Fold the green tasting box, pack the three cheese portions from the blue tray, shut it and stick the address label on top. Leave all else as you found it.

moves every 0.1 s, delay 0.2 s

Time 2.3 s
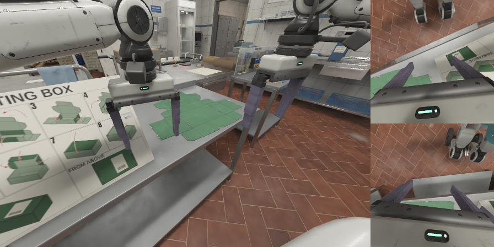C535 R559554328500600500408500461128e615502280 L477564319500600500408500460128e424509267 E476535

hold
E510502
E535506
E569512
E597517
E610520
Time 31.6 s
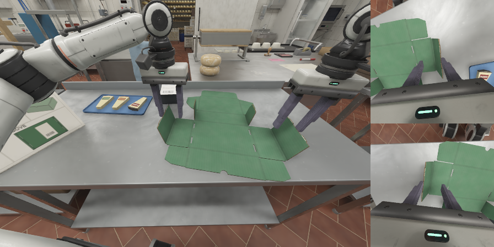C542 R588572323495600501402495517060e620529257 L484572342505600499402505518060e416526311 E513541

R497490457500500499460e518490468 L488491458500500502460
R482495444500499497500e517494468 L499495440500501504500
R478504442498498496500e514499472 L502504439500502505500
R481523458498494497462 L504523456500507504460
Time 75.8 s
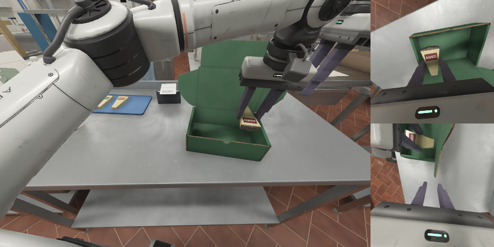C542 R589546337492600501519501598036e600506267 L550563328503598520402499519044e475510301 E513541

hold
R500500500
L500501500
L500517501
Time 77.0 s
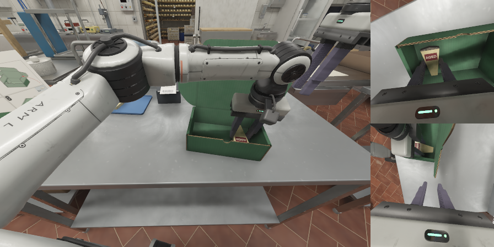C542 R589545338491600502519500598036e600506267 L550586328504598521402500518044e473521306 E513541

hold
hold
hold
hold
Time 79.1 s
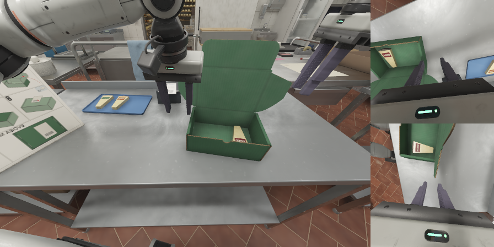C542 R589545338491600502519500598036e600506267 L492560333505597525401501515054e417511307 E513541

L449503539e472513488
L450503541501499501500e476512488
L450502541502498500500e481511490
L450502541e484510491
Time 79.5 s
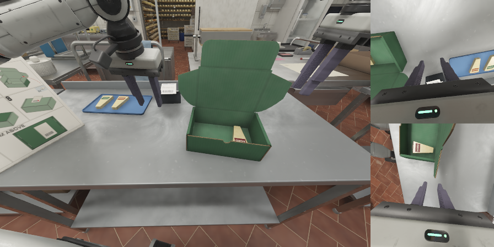C542 R589545338491600502519500598036e600506267 L465561348504596526401500514054e397518299 E513541

L450503541502499500500e488508493
L451506540502499501500e492507496
L451510540502498501500e495507498
L452513540
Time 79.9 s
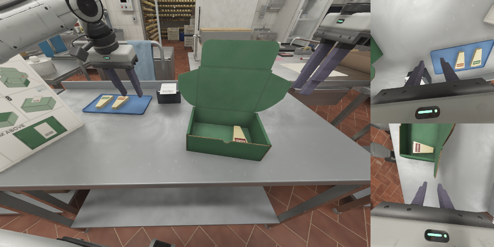C542 R589545338491600502519500598036e600506267 L443562366504596528401501512054e391522296 E513541

L452516540502499500500
L454516539503499500500
L469511526
L489504511
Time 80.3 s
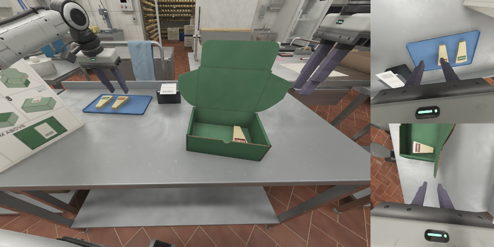C542 R589546338492600502519500598036e600506267 L422569383504596529401501510054e392526298 E513541

hold
hold
hold
L500500500
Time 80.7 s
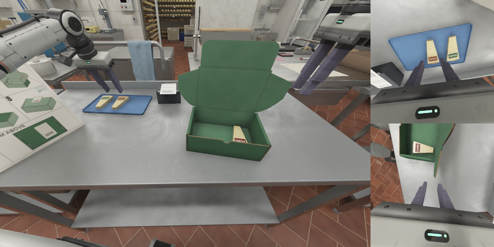C542 R589546338491600502519500598036e600506267 L417570388503595531400500510054e393526298 E513541

L500506500
L499521500
L499532500
L500532500e495509498
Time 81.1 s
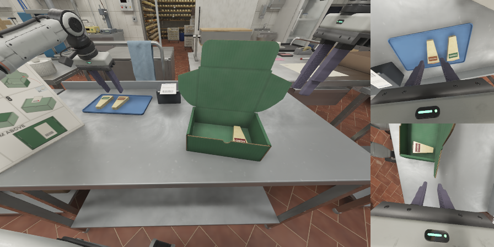C542 R589546338491600502519500598036e600506267 L417572388503595531400500510054e392528298 E513541

L500525500500500500497
L500517500500500500496
L500511500
hold
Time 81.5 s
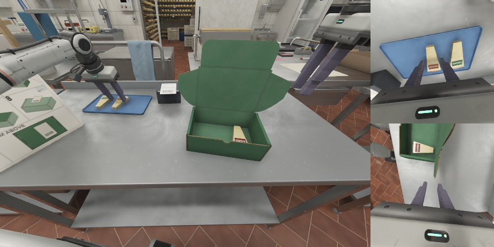C542 R589545338491600502519500598036e600506267 L416585388503595531400500509054e390531297 E513541

L500500500500500500497
hold
L500500500500500500497
hold
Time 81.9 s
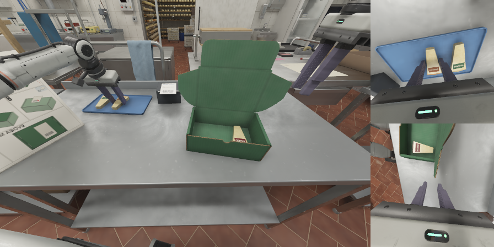C542 R589545338491600502519500598036e600506267 L416587388503595531400500509047e390532297 E513541

L500500500500500500497
hold
hold
hold
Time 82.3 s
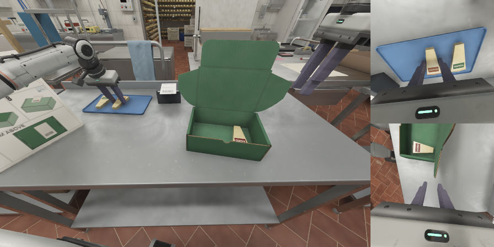C542 R589545338492600502519500598036e600506267 L416587388503595531400500510043e390532297 E513541

L500497500
L500489500
L502474498
L507454495
L517448487
L534460473e499483495
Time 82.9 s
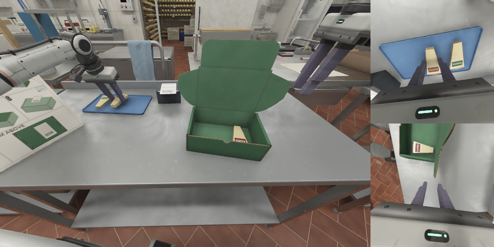C542 R589545338492600502519500598036e600506267 L417581388503595531400500510043e390530297 E513541

L546477463500501500500e496488494
L551487458500502500500e497494496
L553492457e501494499
L554496457499501500500e505492502
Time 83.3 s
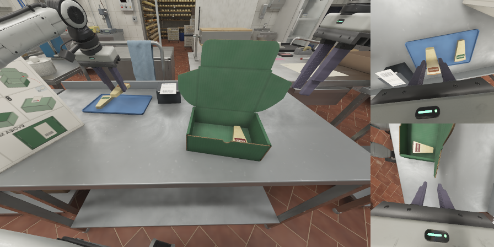C542 R589545338491600502519500598036e600506267 L430564377503595531400500510043e390523296 E513541

L555497457499502499500e510491506
L555499456e515491509
L554499456e519490511
L555498456499502500500e525486513
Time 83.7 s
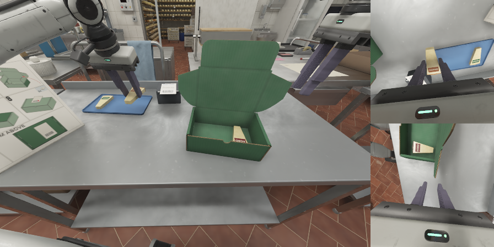C542 R589545338492600502519500598036e600506267 L453561359503595532401499512043e392520296 E513541

L556499459499502500497
L559500465
L562501473499502499500
L566502482e555486515
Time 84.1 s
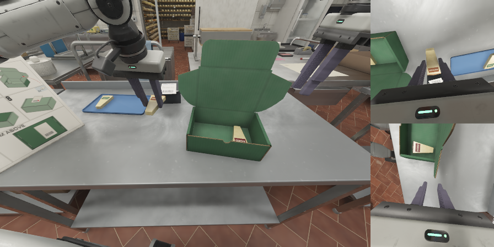C542 R589545338492600502519500598036e600506267 L479560338503595531401499514042e408513304 E513541

L568503490
L568503494500501499500
L568504496500502499500
L569504496e564498497
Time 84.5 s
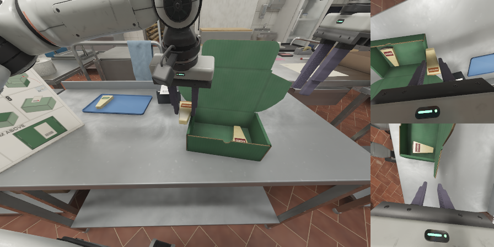C542 R589545338492600502519500598036e600506267 L504561331504595531401499515042e428509308 E513541

L558503497500502499500e554498493
L531501499
L508500501
hold
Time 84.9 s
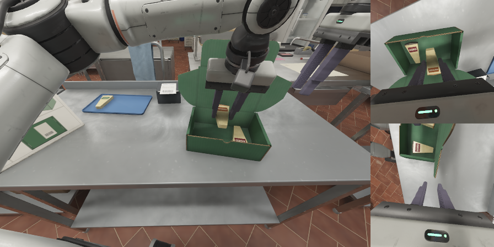C542 R588545338492600502519500598036e600506267 L532563329504595530402499517041e455508308 E513541

hold
hold
hold
hold
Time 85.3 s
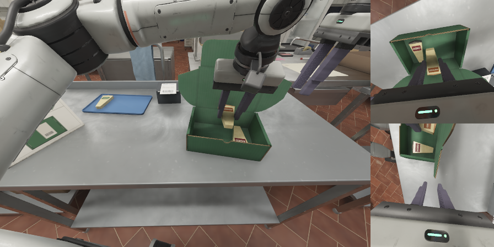C542 R589545338492600502519500598036e600506267 L535563329506595530402500518041e456508307 E513541

hold
L499521500
L499542499
L499548499
L500540500
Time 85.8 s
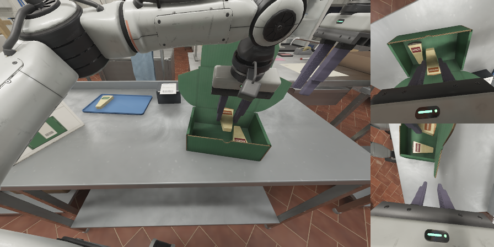C542 R589545338491600502519500598036e600506267 L534569329506595530402500518041e456510308 E513541

L500529500
L500518500
L500510500
L500505500500500500510e500499500
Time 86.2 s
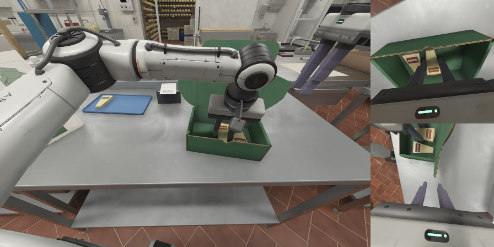C542 R589545338491600502519500598036e600506267 L534585329506595530402500518041e456518311 E513541

hold
L500502500
hold
hold
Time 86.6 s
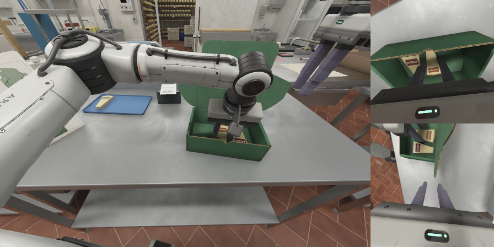C542 R589546338492600502519500598036e600506267 L534587329506595530402500518041e456519312 E513541

hold
L500497500
L500485500
L499469500
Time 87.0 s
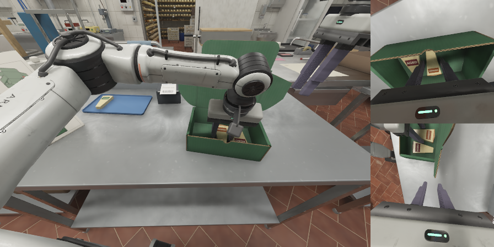C542 R589546338491600502519500598036e600506267 L534587329506595530402500518051e456519312 E513541

L498452500
L493444501e494474491
L473455502500499500500e476477494
L452472503500498500500
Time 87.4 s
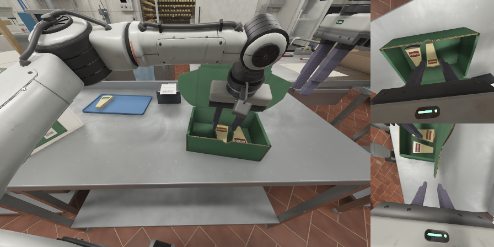C542 R589546338491600502519500598036e600506267 L534571329506595530402500518051e455514310 E513541

L439487504500498500500
L436496505500498501504
L435500505500498501500e439505494
L435501506499497501500
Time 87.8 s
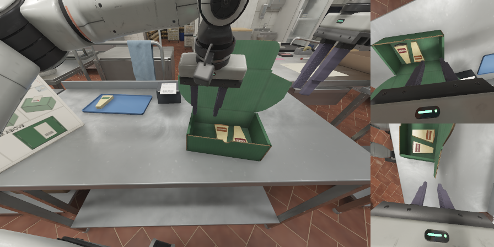C542 R589545338491600502519500598036e600506267 L513560330506595531401501516051e438508309 E513541

L435501510499497501500
L437502517499498501500
L440502525500498501500
L443502532500497501500e463513482
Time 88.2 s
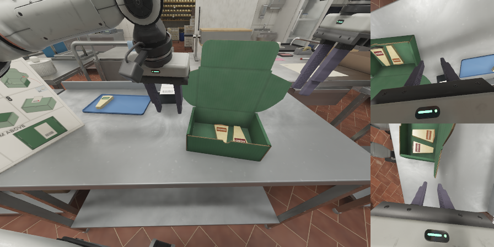C542 R589546338491600502519500598036e600506267 L481560336504595531401501512055e406514303 E513541

L445502535e469511482
L445502535500498500500
L445502535500497500500
L445502535
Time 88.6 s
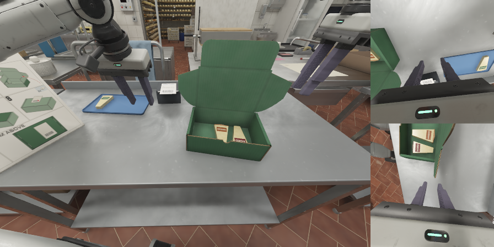C542 R589545338491600502519500598036e600506267 L460561348503595530400501510055e395518297 E513541

L445502535501498501500
L446502535501497501500e491504492
L446505535501497501500e495503496
L446507535501498501500e497504498
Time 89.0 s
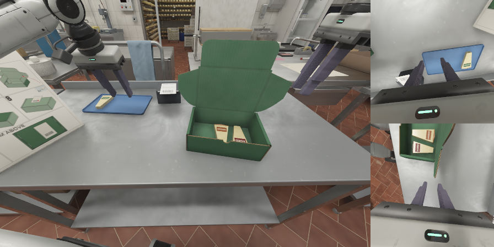C542 R589545338491600502519500598036e600506267 L433562365502595530400501506055e386524291 E513541

L446511535501498501500e501505503
L447513535501498501500e505504506
L447514536501497501500e511503512
L450513533e514501513
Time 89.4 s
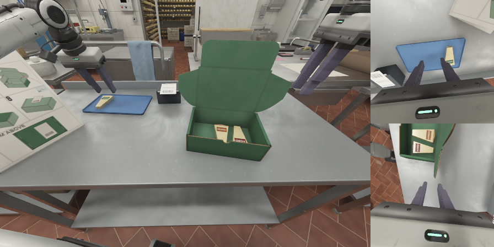C542 R589545338492600502519500598036e600506267 L412566379502595530400501503055e385525291 E513541

L470509521
hold
hold
hold
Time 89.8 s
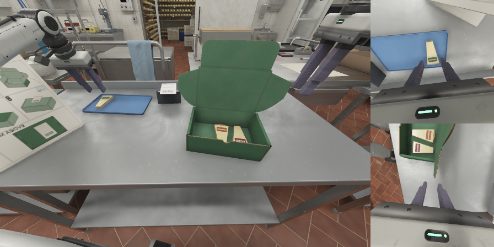C542 R589545338492600502519500598036e600506267 L395571389501595530400501501055e390526296 E513541

hold
hold
hold
L501499501
hold
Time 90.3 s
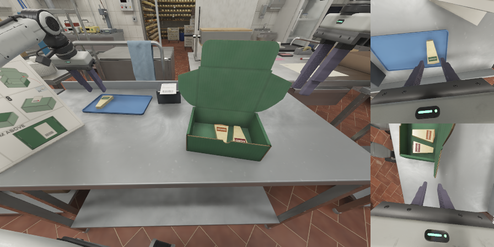C542 R589545338491600502519500598036e600506267 L395571389500595531400500501055e390526296 E513541

hold
hold
L500516500
L500532500
L499535500
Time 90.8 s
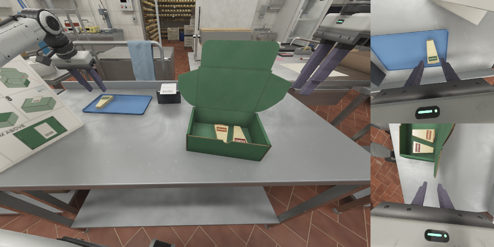C542 R589545338492600502519500598036e600506267 L396570390500595531400500501055e391526297 E513541

L499528500500500499497
L500519499500500499496
L500513499500500500500
L500506500
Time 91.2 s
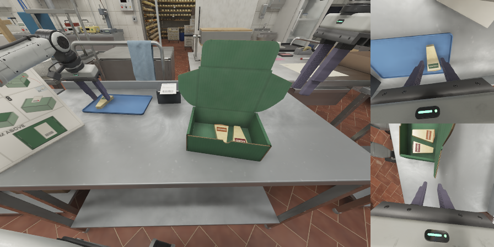C542 R589545338491600502519500598036e600506267 L395584390500595531400500501055e388532295 E513541

L500502500500500500497
hold
L500500500500500500497
hold
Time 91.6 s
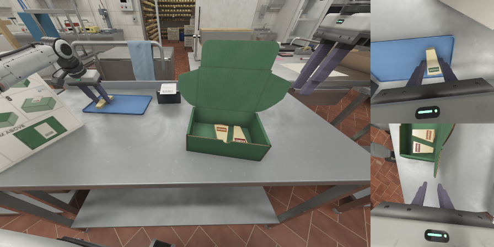C542 R589545338491600502519500598036e600506267 L395587390500595531400500501048e387533295 E513541

L500500500500500500497
hold
L500500500500500500497
hold
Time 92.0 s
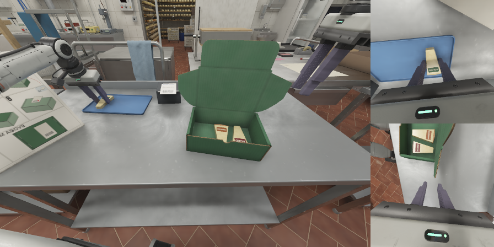C542 R589545338492600502519500598036e600506267 L395587390500595531400500501043e387533295 E513541

L500498500
L500491500
L501480500
L505462498
L511449493e505480501
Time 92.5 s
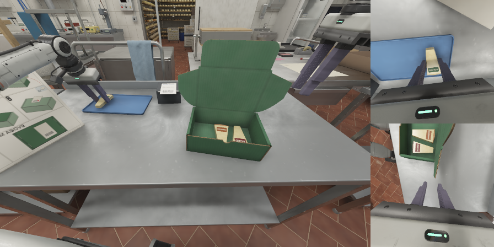C542 R589545338492600502519500598036e600506267 L395584389500595531400500501042e387532295 E513541

L527456483500501500500e498482494
L543472473500502500500e492490490
L550485468499502500500e492496491
L552492466499502500500e494498493
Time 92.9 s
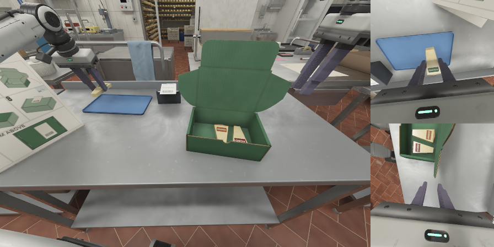C542 R589545338491600502519500598036e600506267 L407565383501595531400500502042e387525293 E513541

L554494466500502500500e497497496
L554496466500503499500e500496499
L555497466499503499500
L555498465499502499500
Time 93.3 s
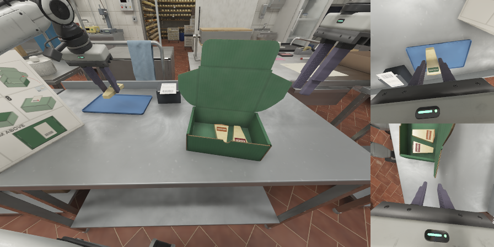C542 R589545338491600502519500598036e600506267 L427562370501595532400499505042e385524291 E513541

L555499465499502499500
L555499465499503499500
L555499466499503499500e520487513
L555499466
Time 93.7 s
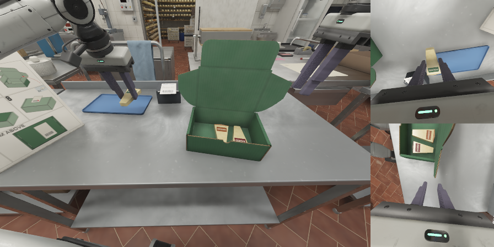C542 R589545338492600502519500598036e600506267 L450561355502595531400500508042e389522294 E513541

L554498467499502500500
L555499468500503500500
L557500473500503499500e540486517
L559501479499503499500e546486516
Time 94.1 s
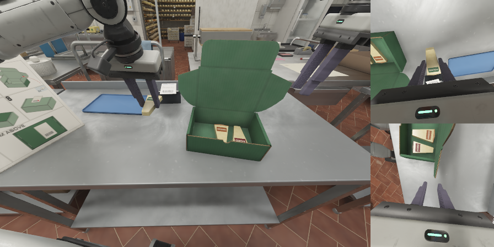C542 R589545338492600502519500598036e600506267 L477560338503595531401499512042e404515302 E513541

L561503489e552488515
L563505495500503499500
L563505498
L559504499500503499500
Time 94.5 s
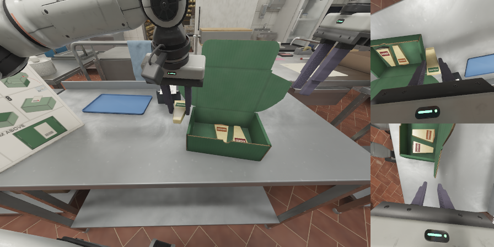C542 R589545338492600502519500598036e600506267 L500561332504595530401500515042e420510307 E513541

L537502500
hold
L500500501501500499500
L499500501
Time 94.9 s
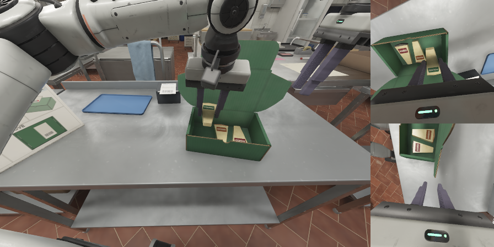C542 R589545338491600502519500598036e600506267 L519563331505595530402500518042e441509310 E513541

L500503501
L499521501e497507503
L499540500e497515506
L499546499e498519507
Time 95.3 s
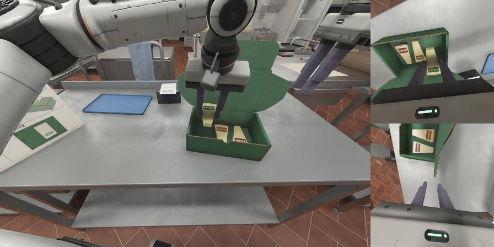C542 R589545338492600502519500598036e600506267 L519566332506595531402500518042e441511310 E513541

L499541500e499518506
L499529500
L500518500
L501510500
